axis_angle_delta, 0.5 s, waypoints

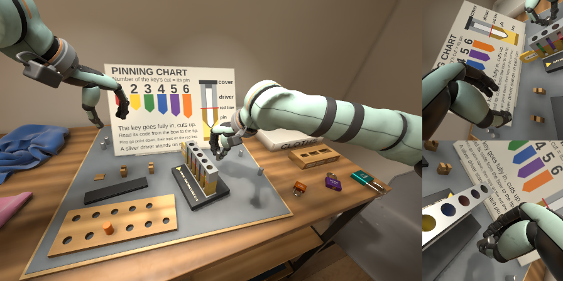R 585 -161 87, 0 0 -100, 92 39 0, 7, tips 13 29 104, 18 49 105, 3 48 106. L 608 84 196, 7 4 -100, -73 68 -2, 36, tips 13 -15 105, 18 -64 105, 3 -64 106. Base. Head -16 17. Camera 258 -26 372, 78 -26 -57, -26 -96 9

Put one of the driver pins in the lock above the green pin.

right position: 1.9 6.5 6.2; gripper: 0.0; thumb: 0.0 0.5 -0.1; index: 0.0 -0.4 -0.1; middle: 0.1 -0.2 -0.1
left position: 0.0 0.1 0.0; thumb: 0.0 0.0 0.0; index: 0.0 0.0 0.0; middle: 0.0 0.1 0.0
base: 0.0 0.0 0.0
